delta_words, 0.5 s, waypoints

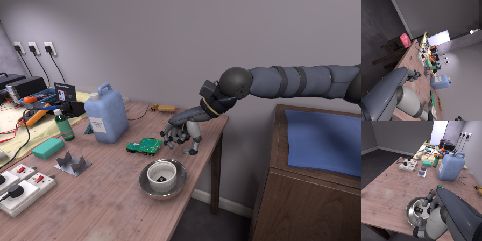R -31 326 375, -24 89 -38, -84 0 55, 16, tips 17 25 106, 17 69 107, 6 43 74, -10 40 66, -21 39 60. L -175 358 69, 13 -17 98, 93 -31 -18, 96, tips 15 12 123, 21 -106 124, 4 -106 125, -13 -107 122, -28 -104 102. Camera 492, -4 52 85, 100 7 0

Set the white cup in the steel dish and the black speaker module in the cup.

done
